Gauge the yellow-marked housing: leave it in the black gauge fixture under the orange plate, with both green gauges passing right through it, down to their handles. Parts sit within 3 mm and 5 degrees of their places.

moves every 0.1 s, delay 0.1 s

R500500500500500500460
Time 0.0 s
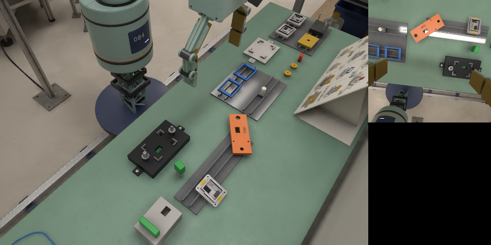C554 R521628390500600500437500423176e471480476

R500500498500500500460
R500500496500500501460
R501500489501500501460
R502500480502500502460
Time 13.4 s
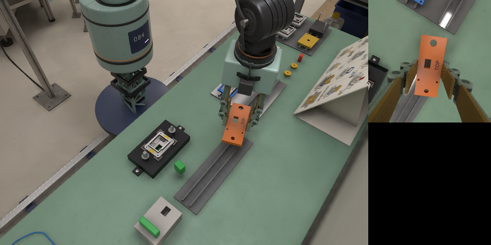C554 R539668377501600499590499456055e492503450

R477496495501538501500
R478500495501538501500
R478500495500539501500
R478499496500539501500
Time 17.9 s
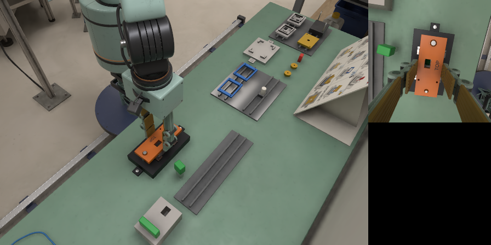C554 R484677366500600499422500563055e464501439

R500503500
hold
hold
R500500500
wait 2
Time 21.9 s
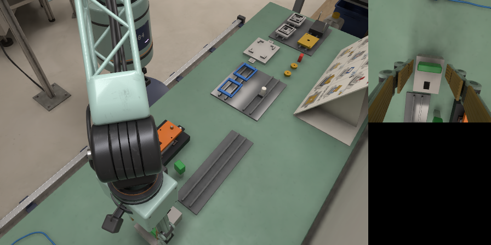C554 R482675304500600500422500563078e461536407

hold
hold
hold
R500500500500500500467
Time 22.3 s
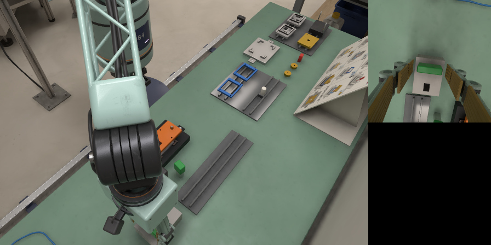C554 R482676304500600500422500563078e461536407

hold
hold
hold
hold
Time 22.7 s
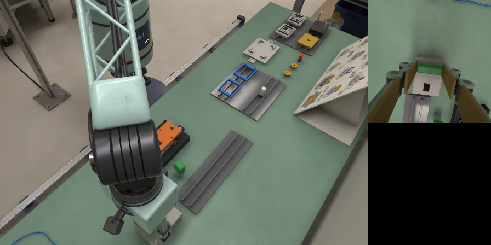C554 R482676304500600500422500563055e461536406

hold
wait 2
R500494500
R500486500
R500472502
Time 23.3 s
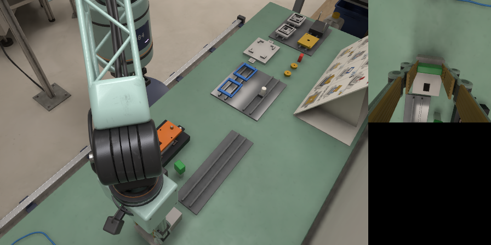C554 R482674304500600500422500563055e461535407

R500463505
R501462516
R503470528
R504482541
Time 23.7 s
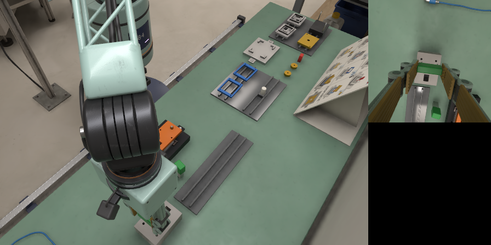C554 R482660308500600499422501563055e460523416

R504492548
R505499552
R506499553
R505499553
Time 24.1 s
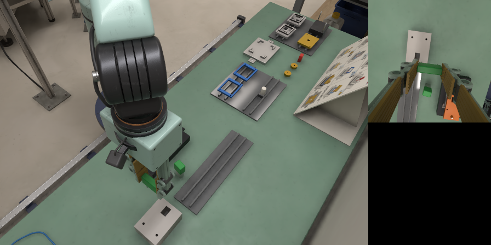C554 R485657329500600498422502563055e461508430

R505499553
R505500553
R505499551
R504500547
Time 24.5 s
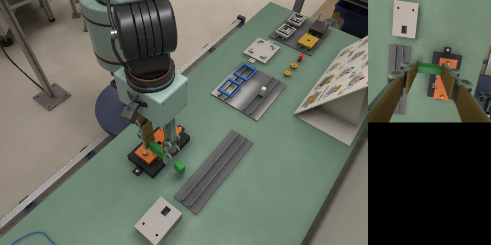C554 R487657349500600498422502563055e462500440

R504500541
R503502534
R502504526
R502511517
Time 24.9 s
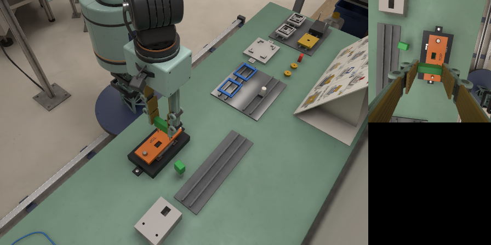C554 R489657369500600498422501563055e463491452

R502516510
R501514505
R500507502
R500502501
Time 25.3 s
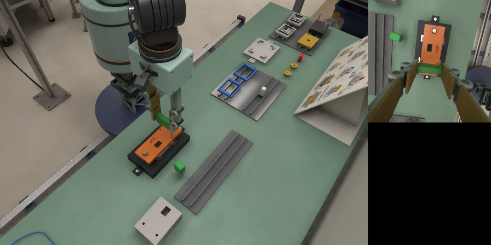C554 R489663373500600500422500563055e464493450

R500501500
hold
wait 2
R500501500
R500503500
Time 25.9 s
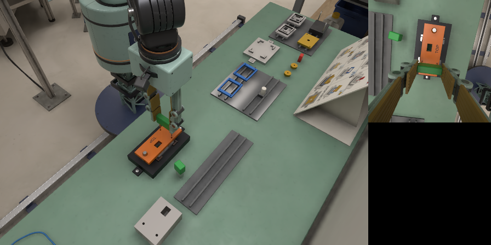C554 R489663373500600500422500563055e464493450

R500504500
R500505500
R500505500
R500505500
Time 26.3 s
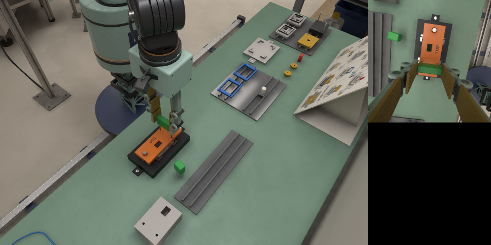C554 R489665373500600500422500563055e464494449

R500505500
R500505500
R500505499
R500505500
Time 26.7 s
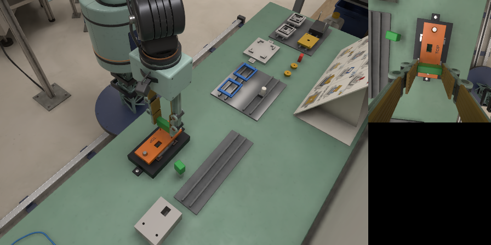C554 R489668373500600500422500563055e465495447

R500505500
R500505500
R500505500
R500506500
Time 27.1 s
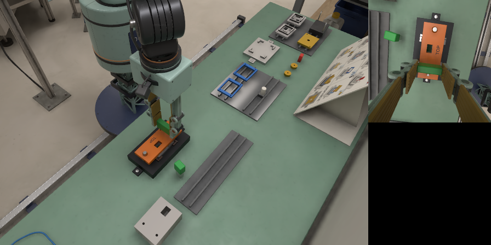C554 R489670372500600500422500563055e465496446

R500506500
R500505500
R500504500
R500504500
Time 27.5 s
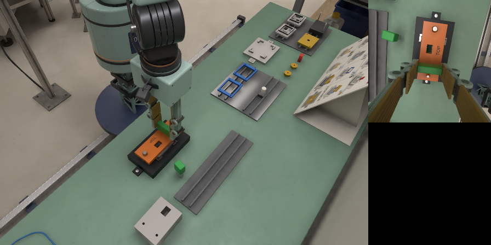C554 R489672373500600500422500563055e466497445

R500504500
R500504500
hold
hold
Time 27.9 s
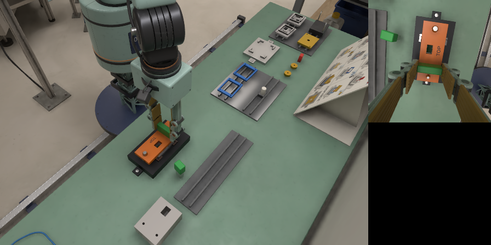C554 R489673372500600500422500563055e466498444

R500500500
hold
hold
hold
R500500500500500500513
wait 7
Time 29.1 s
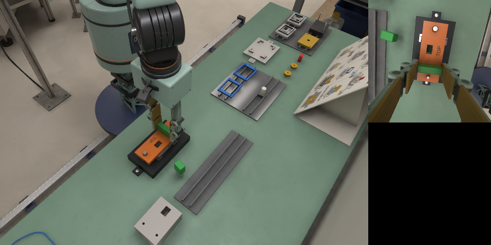C554 R489673372500600500422500563065e466498444

hold
hold
R500498500
R500491500
R501484499500498500474
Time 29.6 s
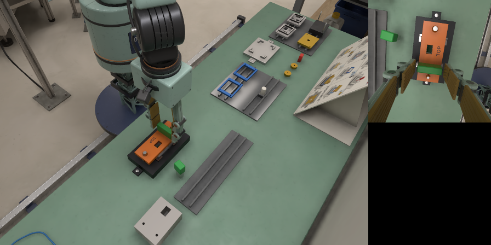C554 R489673372500600500422500563068e465497445

R502477495500492500500
R505478488500484500500
R507486481501473500500
R510496475501465500500
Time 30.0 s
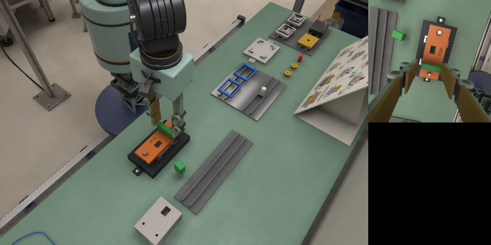C554 R491664369500600499413500549044e465495447

R511501472500461500500
R510502473500461500500
R510501473499461500500
R510501474499463500500
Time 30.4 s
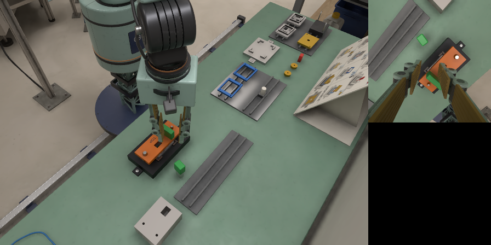C554 R495663358500600501400500493042e467501440

R509500477499467499500
R508501480499472499500
R506501484499477499500
R505502489499483500500
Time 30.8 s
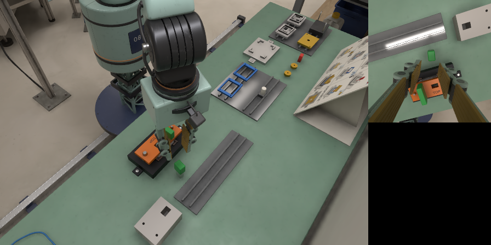C554 R498663348500600501415501448042e469506435

R503507492498489500500
R502511495499494500500
R500510498499497499500
R500506499
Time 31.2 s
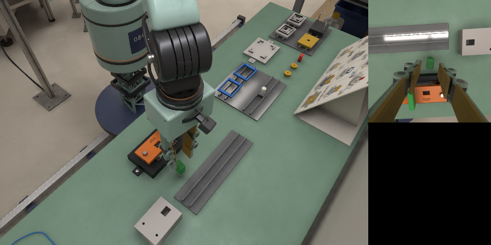C554 R500667345500600501423500436042e470509432

hold
R500501500
hold
hold
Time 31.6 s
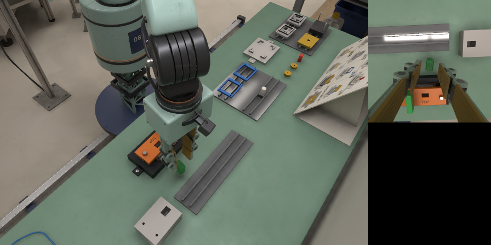C554 R499668345500600500424500435042e470509432

R500506500
R500512500
R500520500
R500523500500499500500
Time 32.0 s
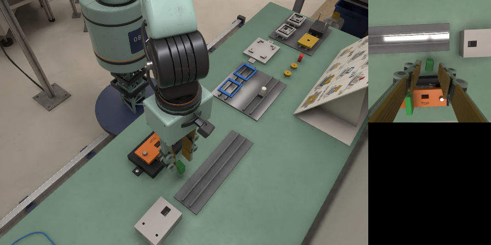C554 R499671345500600500424500435042e471511430

R500518500
R500510500
hold
R500501500
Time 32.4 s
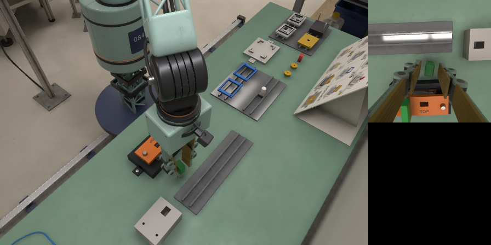C554 R499678345500600500424500435042e471514428

hold
R500500500500500500467
hold
hold
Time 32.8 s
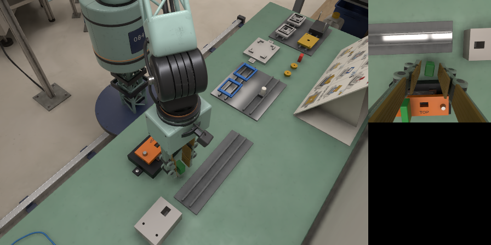C554 R499678345500600500424500435039e471514428

hold
hold
hold
hold
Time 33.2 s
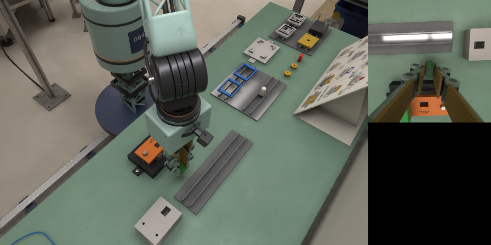C554 R499678345500600500424500435019e471514428

hold
R500493500
R499484501500502500500
R497471504500509500500
R493463508500517500500
R489466513501526501500
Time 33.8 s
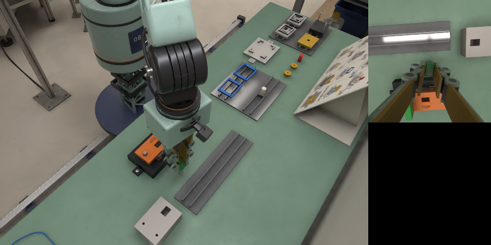C554 R499670346501600499419500442019e469507434

R486477516501534500500
R486490517501538500500
R485496518501539500500
R485500517501538501500
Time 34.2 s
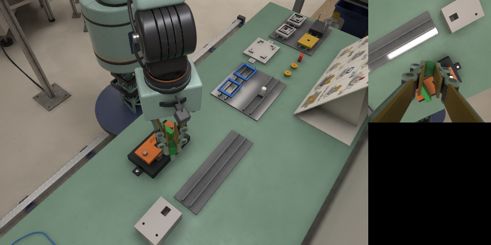C554 R493661353501600499401501489019e465500441

R485500517502536501500
R486499516502533500500
R488500513501529500500
R491500511501524500500
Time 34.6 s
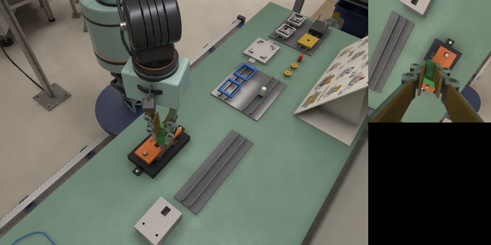C554 R487661360501600500409501541019e462496444

R494500509501518501500
R495502506501512501500
R497504503500507501500
R499505501500503500500
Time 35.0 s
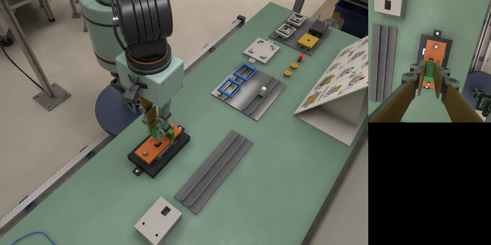C554 R484662363500600500421500562019e461496445

R500505501500501500500
R500504500
hold
hold
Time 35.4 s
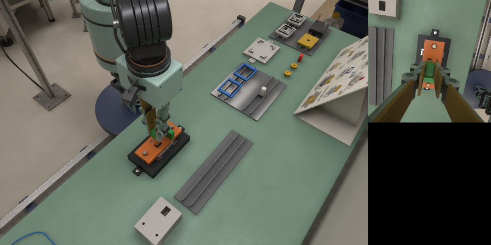C554 R484664363500600500422500563019e461496445

hold
R500500500
R500502500
R500504500
R500505500
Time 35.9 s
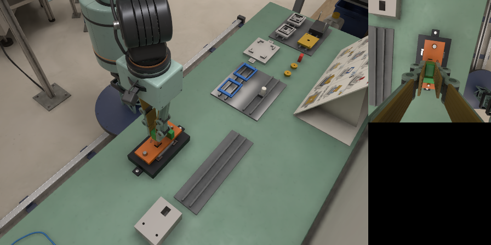C554 R484664363500600500422500563019e461497444

R500504500
R500504500
R500505500
R500505500
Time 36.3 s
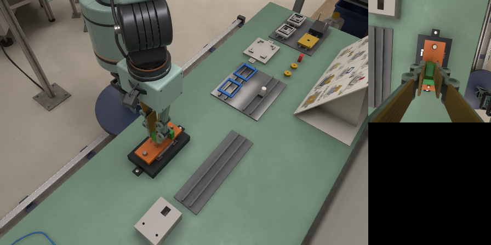C554 R484667363500600500422500563019e462498443

R500505500
R500505500
R500505500
R500505500
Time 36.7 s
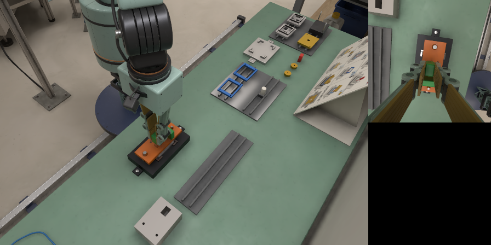C554 R484669363500600500422500563019e462499442

R500505500
R500506500
R500505500
R500505500
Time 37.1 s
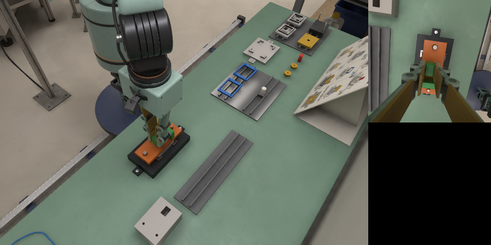C554 R484671363500600500422500563019e462500440

R500504500
R500505500
R500504500
R500504500
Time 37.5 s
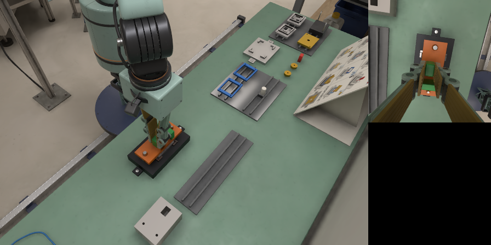C554 R484674363500600500422500563019e463501439

hold
hold
R500500500
hold
hold
hold
R500500500500500500513
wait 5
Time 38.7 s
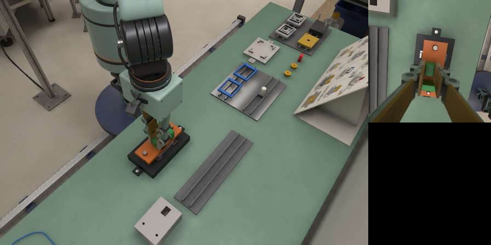C554 R484674363500600500422500563019e463501439

hold
hold
R500498500
R500492500
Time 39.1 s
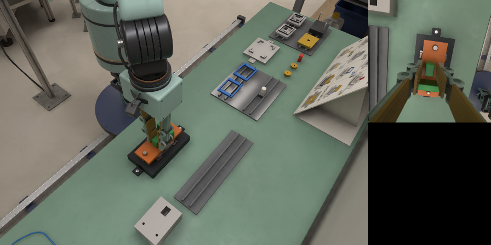C554 R484674363500600500422500563032e463501439

R500482500
R500467500
R500459500
R500460500
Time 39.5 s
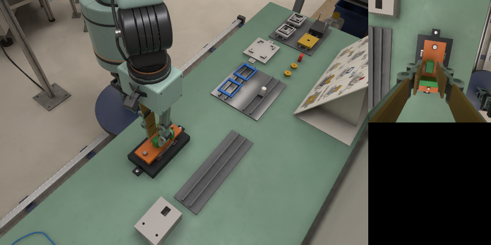C554 R484663363500600499422501563032e461495446

R500470500
R500481500
R500492500
R500499500
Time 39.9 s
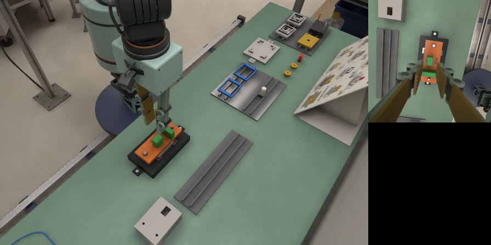C554 R484652363500600499422501563032e459491451

hold
R500500500
hold
hold
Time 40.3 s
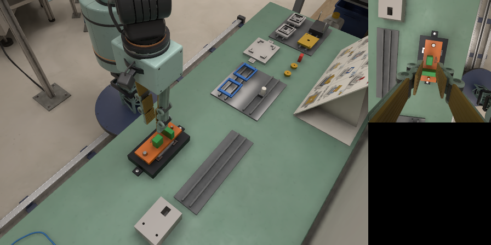C554 R484652363500600500422500563032e459491451

hold
hold
hold
hold
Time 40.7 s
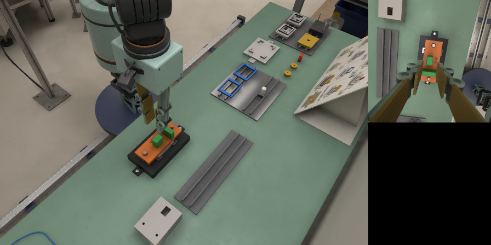C554 R484652363500600500422500563032e459492451

hold
hold
hold
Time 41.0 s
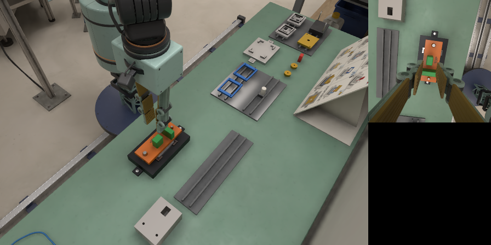C554 R484652363500600500422500563032e459492451

hold
hold
hold
hold
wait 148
done
